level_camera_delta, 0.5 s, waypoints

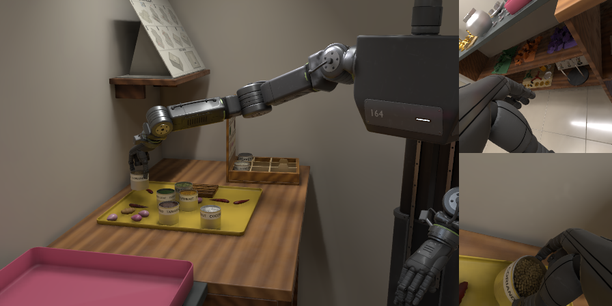R -282 428 1467, 0 100 0, -71 0 71, 34, tips 13 6 105, 13 69 105, 5 37 55, -8 33 49, -18 34 45. L 382 518 897, 0 100 0, 86 0 51, 81, tips 13 10 103, 18 -89 104, 3 -90 105, -11 -90 102, -24 -88 86. Base. Camera 521, 0 24 97, 100 0 0

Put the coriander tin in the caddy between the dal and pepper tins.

R550468516499500499485t501516499i500486498m500500498r500500499l500501499 L500500500 B500500500
